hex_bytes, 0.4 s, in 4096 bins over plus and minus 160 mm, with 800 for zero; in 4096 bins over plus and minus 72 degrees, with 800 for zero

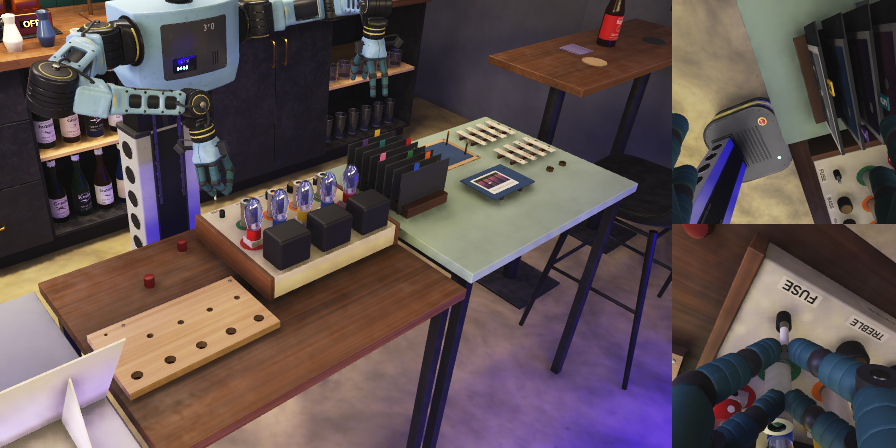R -231 802 1381, 26 96 -9, 33 0 94, 2, tips 19 -9 132, 19 10 131, -19 7 130, -19 -6 130. L 135 647 1753, 0 100 0, 39 0 -92, 112, tips 19 66 131, 19 -66 131, -19 -66 131, -19 66 131. Base. Camera 952, 4 54 84, 100 -7 0

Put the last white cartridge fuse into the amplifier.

75A7F88917F4806804FFF800800800800800800800800800800800800800800800800800800000800800800800800800800800800800800800800800800
